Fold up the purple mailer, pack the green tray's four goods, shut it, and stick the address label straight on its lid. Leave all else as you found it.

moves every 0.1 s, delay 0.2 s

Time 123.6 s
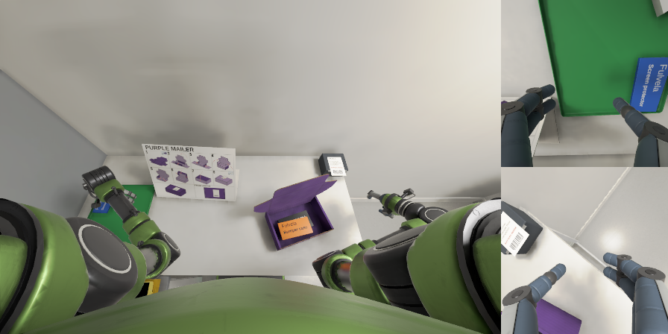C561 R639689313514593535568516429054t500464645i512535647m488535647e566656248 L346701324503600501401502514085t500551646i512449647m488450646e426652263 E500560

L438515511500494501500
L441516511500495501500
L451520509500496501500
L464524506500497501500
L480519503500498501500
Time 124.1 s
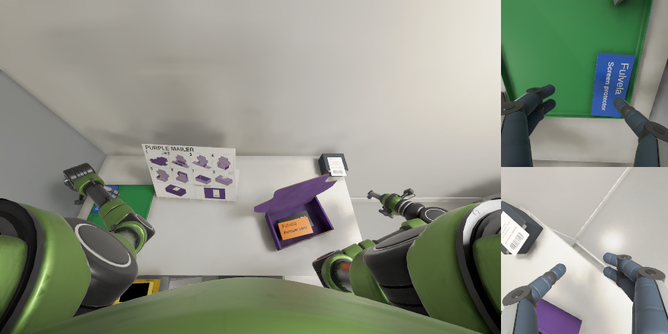C561 R639689313514593535568516429054t500464645i512535647m488535647e566656248 L323708328503600500400502507085t500551646i512449647m488450646e405640276 E500560

hold
hold
hold
L501499499
hold
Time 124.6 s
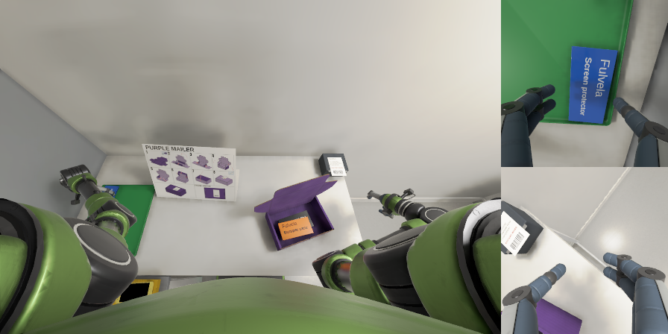C561 R639689313514593535568516429054t500464645i512535647m488535647e566656247 L316713329502600500400502505085t500551646i512449647m488450646e400636279 E500560

L500504504
L500513513
L500518518
L500521515
L502517508
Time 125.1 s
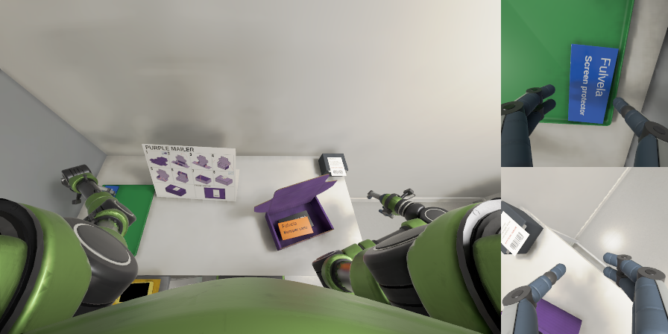C560 R639689313514593535568516429054t500464645i512535647m488535647e566656248 L315716332502600500400502505085t500551646i512449647m488450646e397632283 E500560

L504510502
L509507499
L513506498
L516506497500500499500t500497501
L518506497t500495501
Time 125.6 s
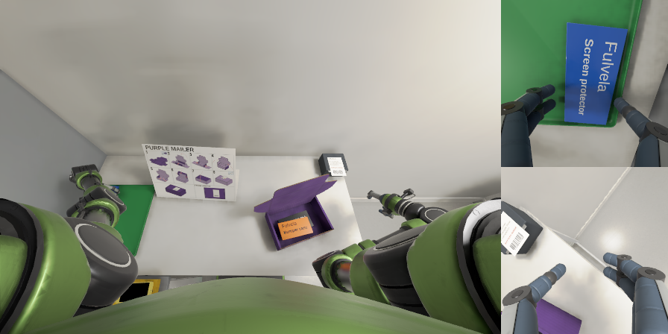C560 R639689313514593535568516429054t500464645i512535647m488535647e565656248 L316720336500600500400500505088t500555645i512449647m488450646e395629286 E500560

L517505497t500493501
Lt500491501
L508505497t500490501
Lt500490501
Lt500490501
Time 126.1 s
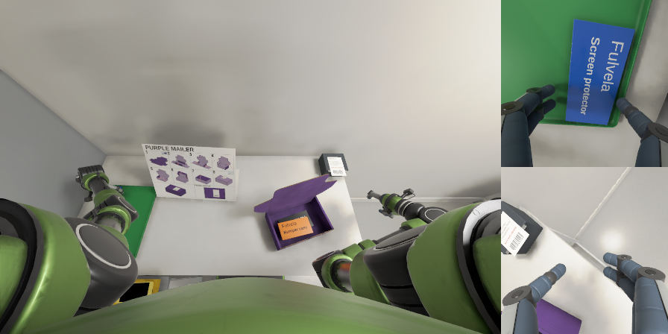C560 R639689313514593535568516429054t500464645i512535647m488535647e565656248 L320721336499600501400499505089t500556645i512449647m488450646e400635283 E500560

hold
L504505495t500490501
L507502487499502496500t500490501
L511500478499504495500
L511504476499505495500t500491501
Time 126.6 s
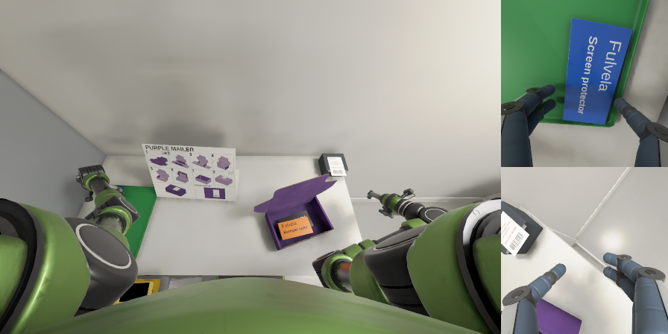C560 R639689313514593535568516429054t500464645i512535647m488535647e565656248 L321721335499600501400499505085t500552645i512449647m488450646e401636282 E500560

L511509480499504495500t500493501
L512511486t500495501
L515511490t500496501
L519511491t500496501
L520510493
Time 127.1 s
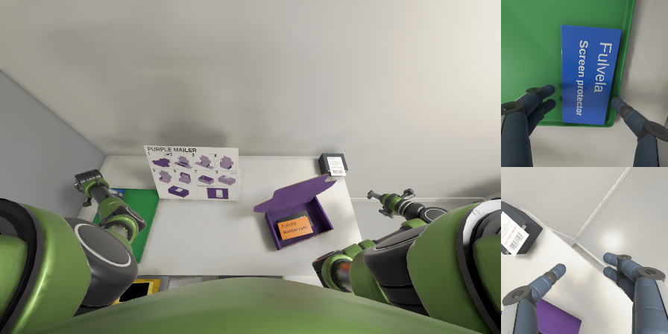C560 R639689313514593535568516429054t500464645i512535647m488535647e565656248 L324720329501600500401501511084t500551646i512449647m488450646e406641276 E500560

L516510494
hold
L508510495t500490501
hold
Lt500488501
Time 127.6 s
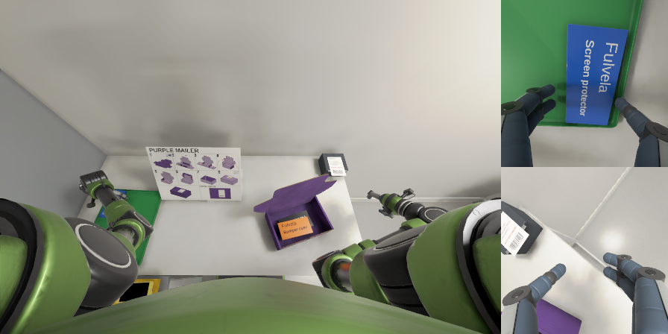C560 R639689313514593535568516429054t500464645i512535647m488535647e565656248 L327720329500600500401500510088t500555645i512449647m488450646e410644274 E500560

hold
L502510497t500487501
L496509501t500486501
L490509504
L486509506t500489501
L484509508
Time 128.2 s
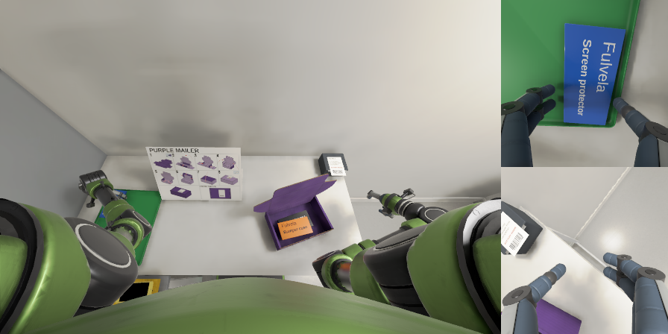C560 R639689313514593535568516429054t500464645i512535647m488535647e565656248 L325720329500600500401500510081t500547645i512449647m488450646e407642276 E500560

L483509509t500499501
L482509509t500505502
L481509508t500509502
L483502507t500509500
L489494503t500508499i500506501m500506501
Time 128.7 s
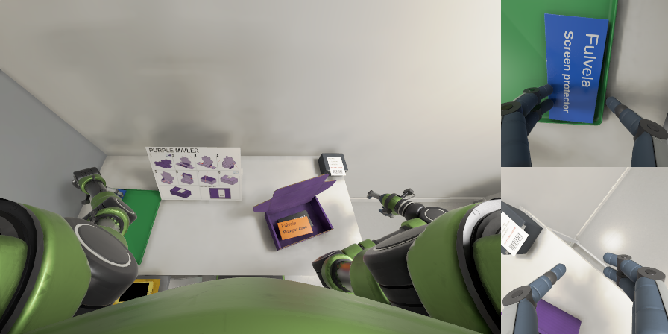C560 R639689313514593535568516429054t500464645i512535647m488535647e565656248 L317722334505600499401505510083t500544647i512444646m488445646e396631283 E500560

L495490500i500507501m500507502
L499491499i500507500m500506501
Li500502500m500501500
Li500499500
Lm500498500
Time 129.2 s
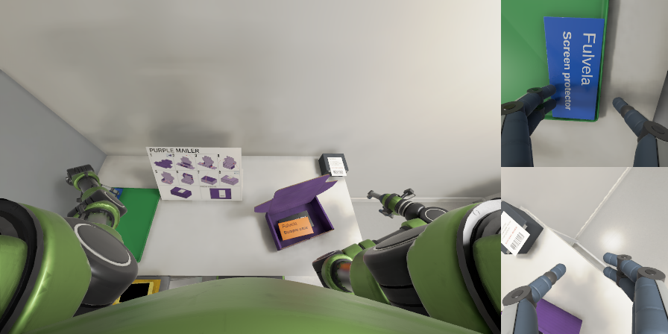C561 R639689312514593535568516429054t500464645i512535647m488535647e566656247 L316720334505600499401505510082t500551646i512452647m488452647e395629284 E500560

hold
Lm500499500
hold
L501498499
hold
L501498499
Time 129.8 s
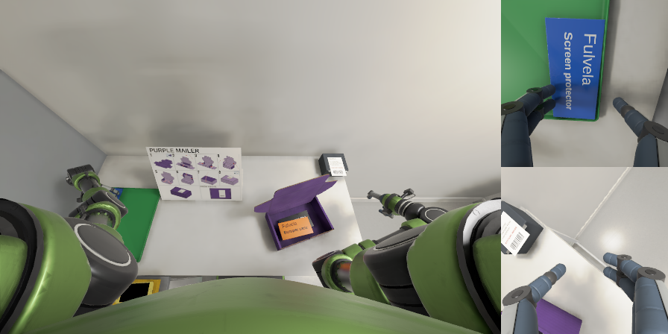C561 R639689313514593535568516429054t500464645i512535647m488535647e566656247 L316719334504600499401504510084t500551646i512450647m488450647e395629284 E500560

hold
hold
L511500491500498503500t500502500i500498500m500499500
L521500483501497505500t500503500i500497500m500497500
L531501476501496507500
L532500476501496508500
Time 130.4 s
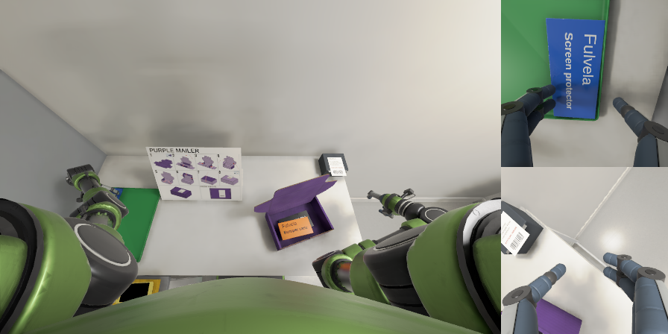C561 R639689312514593535568516429054t500464645i512535647m488535647e566656247 L318719333503600499400503509085t500552646i512449647m488450647e400635280 E500560

L524505482
L513509489t500497500i500502500m500503500
L506509496i500503500
L504506498t500498500
L505504499500500500500t500496500i500504500m500504500
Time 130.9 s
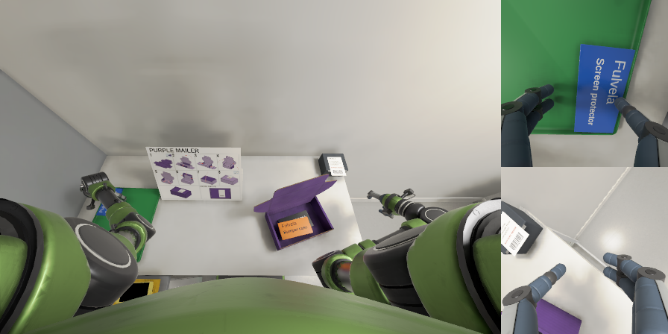C560 R639689313514593535568516429054t500464645i512535647m488535647e565656248 L326721326495600500400495505088t500553646i512448647m488448647e412645272 E500560

L506503499500500500500t500497500i500502500m500502500
L506503498500500500500t500490500i500506500m500506500
L506503498t500487500i500508500m500508500
L506503498500500500500t500482499i500512500m500512500
L507503498500500500500t500484499i500511499m500511499
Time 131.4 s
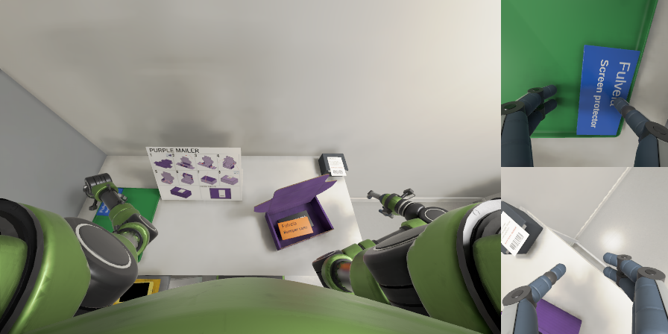C560 R639689313514593535568516429054t500464645i512535647m488535647e565656248 L328721326493600500400493505079t500550645i512453647m488453647e414646271 E500560

L507503498500500500500t500482498i500512499m500513499
L506503498500500500500t500482497i500513498m500513498
L505503498t500503501i500497500m500497500
Lt500509502i500493501m500493501
L502497498t500514503
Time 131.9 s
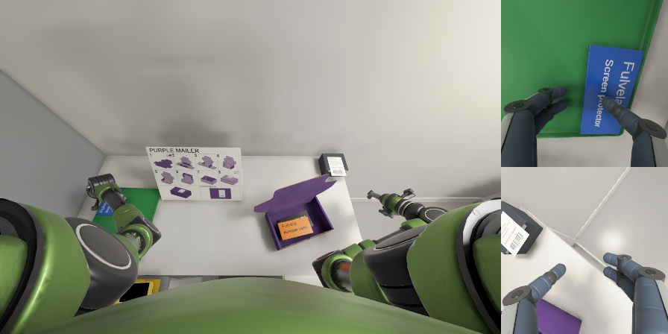C560 R639689313514593535568516429054t500464645i512535647m488535647e565656248 L330721326491600501401491505041t500529643i512470645m488471645e416647270 E500560

L501493498t500513502
L500493499t500509501i500499500
Lt500501500
L500497499t500496499
hold
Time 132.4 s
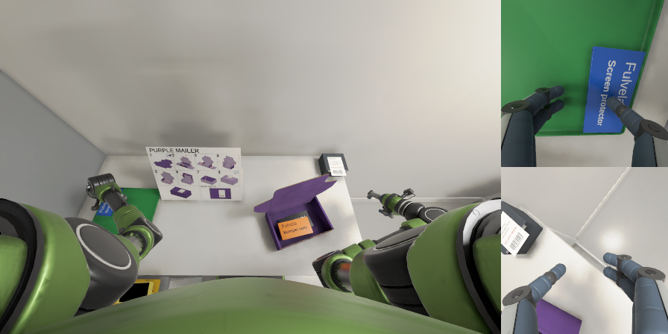C561 R639689313514593535568516429054t500464645i512535647m488535647e566656248 L331720325492600500400492505065t500544646i512462647m488462647e417648269 E500560

hold
hold
L501499478500500497500
L501498456499500494500
L502498438499500491500
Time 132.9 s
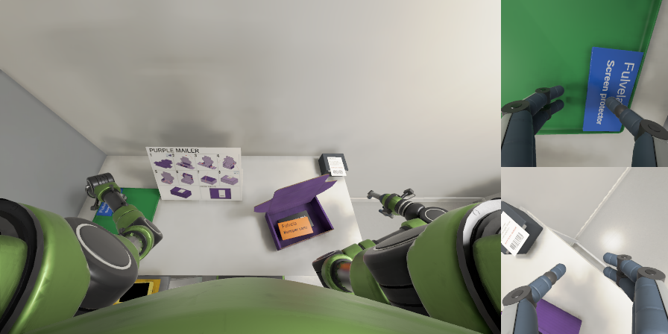C561 R639689313514593535568516429054t500464645i512535647m488535647e566656248 L331719324493600500400493505060t500540645i512462647m488462647e417648269 E500560

L503498437500500491500
L503504454500500493500
L502510477
L501510497
L501506506
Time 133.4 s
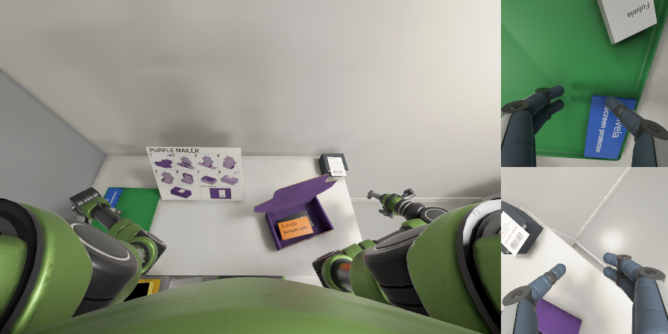C560 R639689313514593535568516429054t500464645i512535647m488535647e566656248 L332720305503600500400503505060t500540645i512462647m488462647e421652260 E500560

L505501506
L511500503
L515500501
L517500501
L517500502t500499501
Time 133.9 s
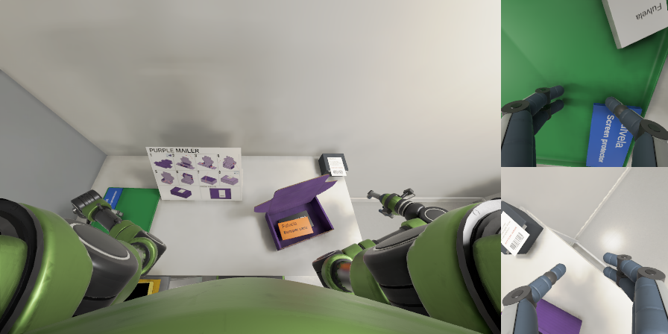C560 R639689313514593535568516429054t500464645i512535647m488535647e566656248 L334722305503600500400503505060t500540645i512462647m488462647e422652260 E500560

L517499503
L517500504
L517500504
L517500504
L517500504
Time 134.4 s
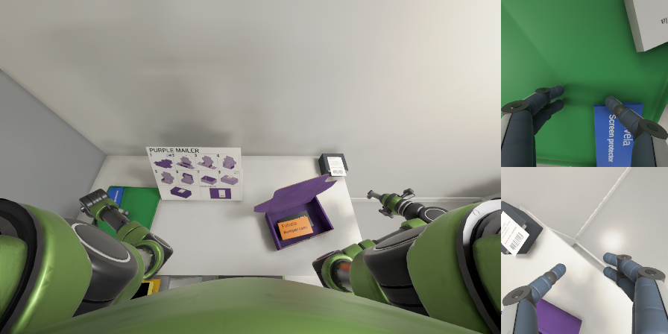C560 R639689313514593535568516429054t500464645i512535647m488535647e566656248 L341722307503600500400503505060t500539646i512462647m488462647e427653258 E500560

L517500505
L516499505
L511492502t500500499
L506484499
L502484498
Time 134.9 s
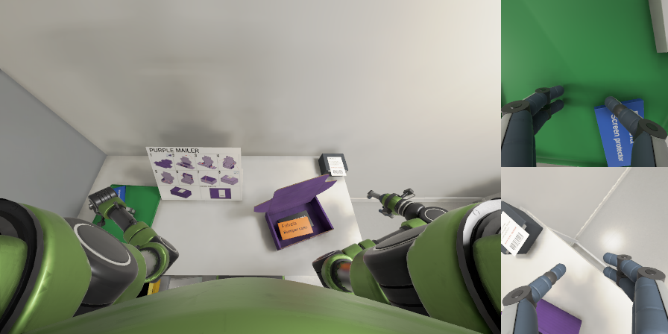C560 R639689313514593535568516429054t500464645i512535647m488535647e566656248 L347722309503600500400503505059t500539646i512462647m488462647e431655256 E500560

hold
hold
hold
hold
hold
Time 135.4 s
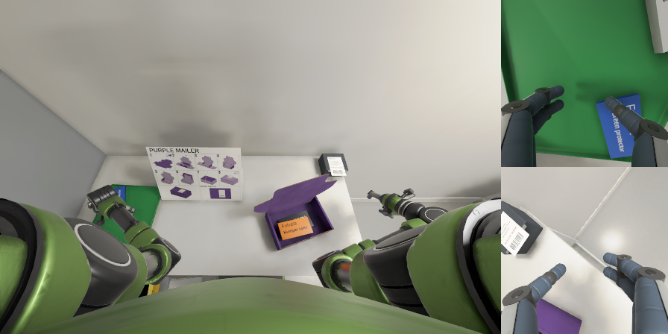C560 R639689313514593535568516429054t500464645i512535647m488535647e566656248 L348717309504600500400504505059t500539645i512462647m488462647e432655255 E500560

L478500490t500504500i500496500m500496500
L457502482t500513500i500487500m500487500
L443508477t500515500i500485500m500485500
L443515479
L454514485
L465507493t500502500
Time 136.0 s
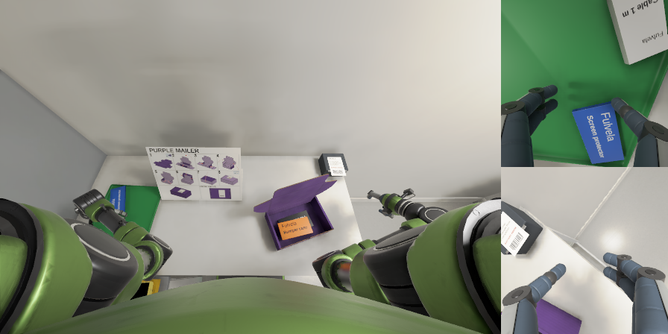C560 R639689313514593535568516429054t500464645i512535647m488535647e566656248 L331721302504600500400504505088t500553645i512448647m488448647e422652259 E500560

L473501498
L476500500
L476500500
L478498500
L487489500
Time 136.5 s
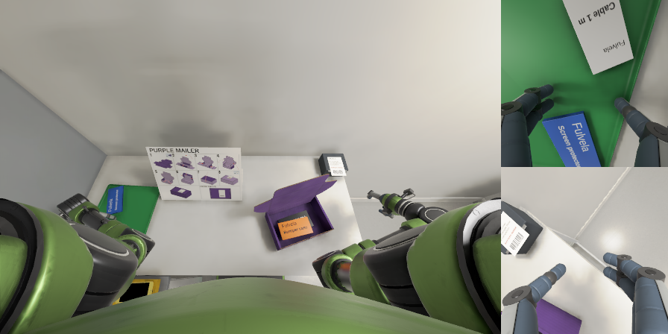C560 R639689313514593535568516429054t500464645i512535647m488535647e565656248 L320722302504600500400504505089t500553645i512447647m488447647e410647262 E500560

L497480502500499500500t500502501
L504480517500493501500
L506486534500487501500t500501500
L506492547500482501500t500499500
L504495553500480501500
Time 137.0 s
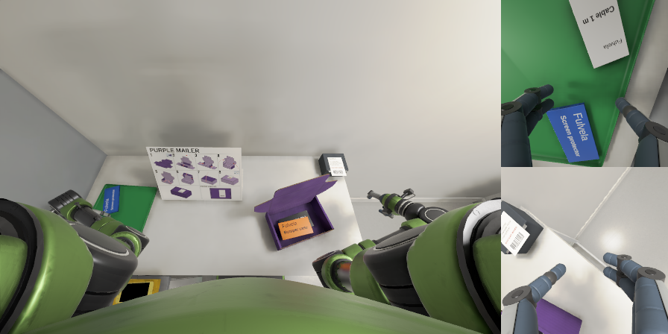C560 R639689313514593535568516429054t500464645i512535647m488535647e566656248 L318717306503600500400503499091t500555646i512447647m488447647e408645266 E500560

L504496554500479502500
L504496551500480502500
L503496535500486501500
L502496518
hold
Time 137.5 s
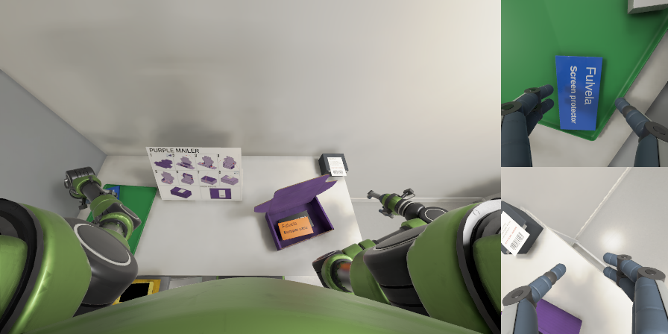C561 R639689312514593535568516429054t500464645i512535647m488535647e566656247 L319715328502600500404502471090t500554646i512447647m488447647e401636280 E500560

hold
L501499499
hold
hold
L502510499
L503519497500501500500
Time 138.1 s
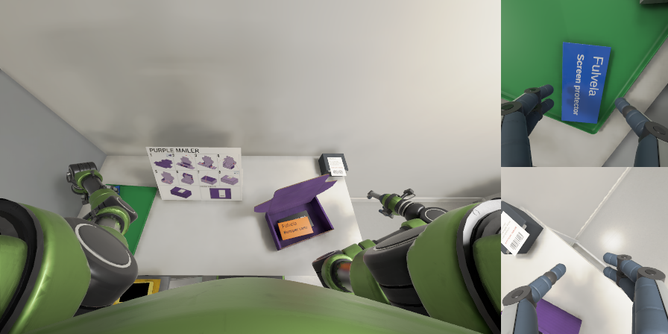C561 R639689313514593535568516429054t500464645i512535647m488535647e566656248 L319715329502600500405502470090t500554646i512447647m488447647e400634282 E500560

L504523497
L502520498
L501513499
hold
hold
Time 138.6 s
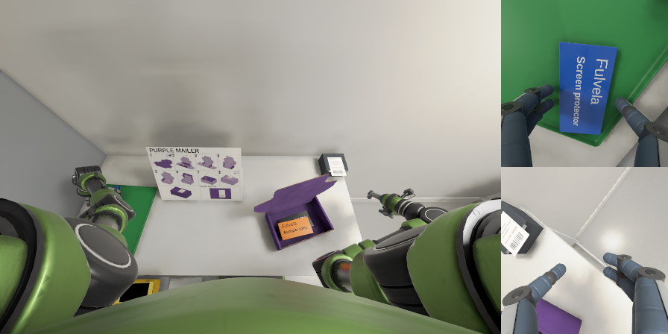C561 R639689313514593535568516429054t500464645i512535647m488535647e566656248 L320722328502600500404502470090t500554646i512447647m488447647e398632284 E500560

Lt500492500i500509500m500508500
Lt500488500i500512500m500512500
Li500512500
Lt500499500i500501500m500501500
Lt500495500i500503500m500503500
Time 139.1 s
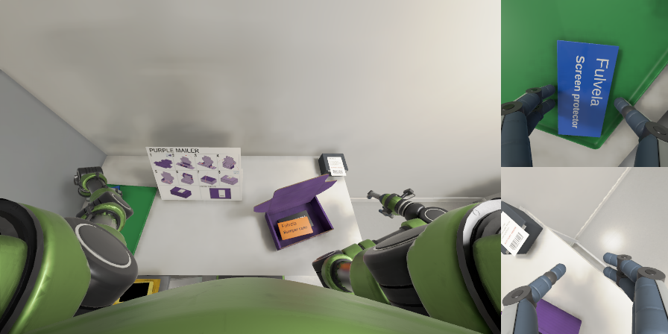C560 R639689313514593535568516429054t500464645i512535647m488535647e565656248 L319722329501600500405501470079t500549645i512454646m488453646e397631284 E500560

Lt500491500i500506500m500506500
Lt500490500i500507500
Li500507500m500507500
Lt500491500i500507500m500507500
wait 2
L502490498
L503475497
L508458496500501500500
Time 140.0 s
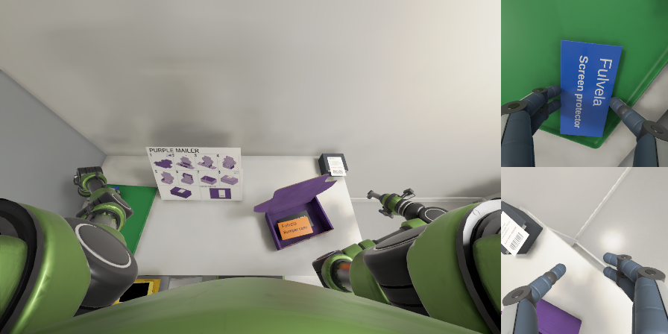C560 R639689313514593535568516429054t500464645i512535647m488535647e565656248 L319722329501600500404501470069t500545645i512459647m488458646e397632284 E500560

L518451492
L534455487500503500500
L548463483500504500500
L556471480500505499500
L559476479500505499500
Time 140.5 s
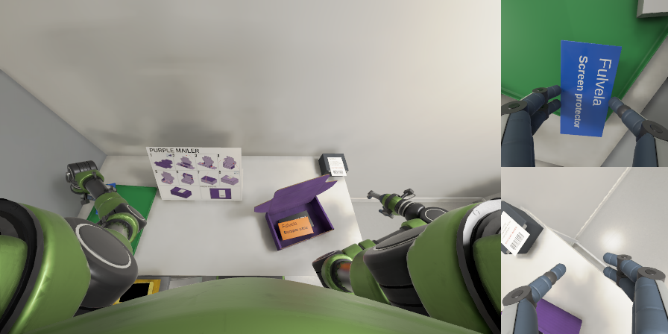C561 R639689312514593535568516429054t500464645i512535647m488535647e566656248 L327707326501600500404501472069t500544645i512458647m488458647e411644274 E500560

L561479478500505499500
L562483478500505499500
L563486478500507499500
L563490478500508499500
L563494478499508499500
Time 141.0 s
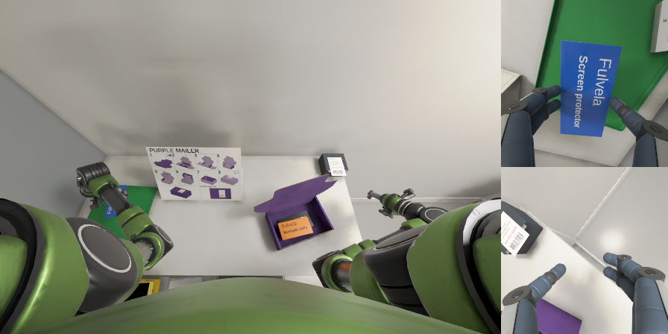C561 R639689313514593535568516429054t500464645i512535647m488535647e566656248 L351697318501600501402501479069t500544645i512458647m488458647e431654260 E500560

L561497479499508499500
L555499481500508499500
L546500483500507499500
L530500489
L515500494
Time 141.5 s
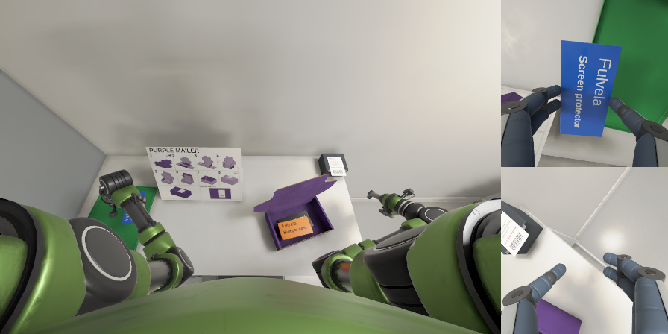C560 R639689313514593535568516429054t500464645i512535647m488535647e565656248 L377695309501600500400501492069t500544645i512458647m488458647e447657244 E500560

hold
hold
hold
L500499499
B497499496
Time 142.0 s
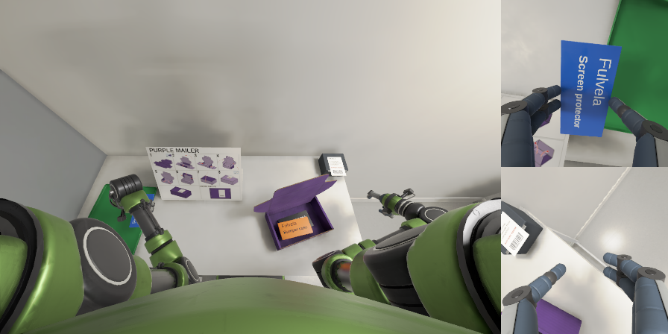C560 R639689313514593535568516429054t500464645i512535647m488535647e565656248 L382695308501600500400501494069t500544645i512458647m488458647e449657242 E500560

B488495484
B476490468
B464485453
B455482442
L503497495 B449481434
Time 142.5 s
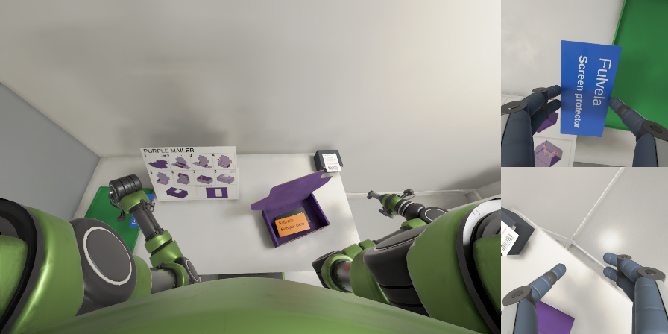C561 R640689311515593534568515429054t500464645i512535647m488535647e568656241 L382696306502600500400502494069t500544645i512458647m488458647e452656237 E500560

B448481432
B450481435
B457483443
B466487454
B477492469
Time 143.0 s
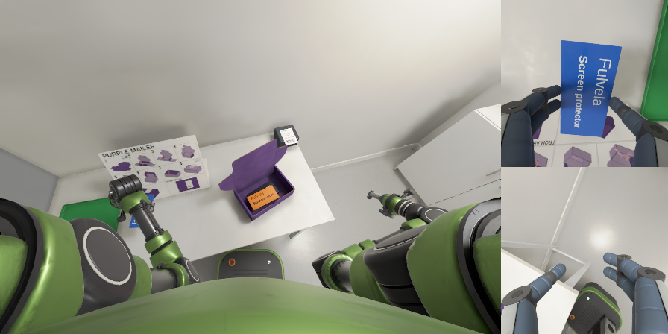C560 R639689313514593535568517429054t500464645i512535647m488535647e564656249 L381695309501600500400501493069t500544645i512458647m488458647e448657243 E500560

B490496486
hold
hold
hold
hold
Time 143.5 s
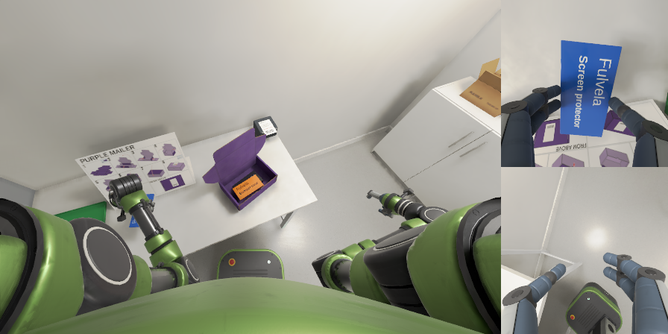C560 R639689313514593535568517429054t500464645i512535647m488535647e565656249 L381695308501600500400501493069t500544645i512458647m488458647e449657243 E500560

hold
hold
hold
hold
hold
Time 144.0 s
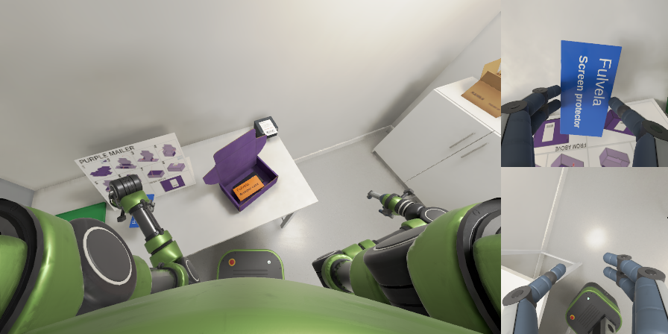C560 R639689313514593535568516429054t500464645i512535647m488535647e565656248 L381695308502600500400502493069t500544645i512458647m488458647e449657242 E500560

hold
hold
hold
L512499500500503500500
L526500502500507500500
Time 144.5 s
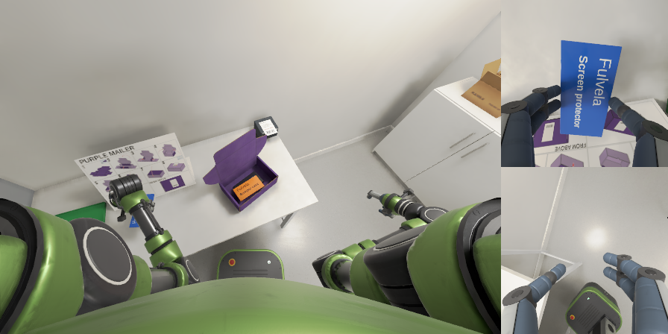C560 R639689313514593535568516429054t500464645i512535647m488535647e565656248 L382695308502600500400502493069t500544645i512458647m488458647e449657241 E500560

L543500505500510500500
L554500505500513500500
L562499505500514500500
L565499503500515499500
L567500500501515499500
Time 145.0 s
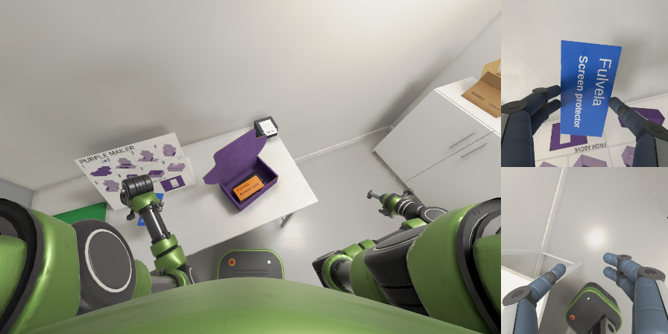C560 R639689313514593535568516429054t500464645i512535647m488535647e565656248 L399695310501600499400501508069t500544645i512458647m488458647e452656233 E500560

L567500496501516499500
L567500490500518499500
L566500486500519499500
L566500486500519499500
L566500489500519498500
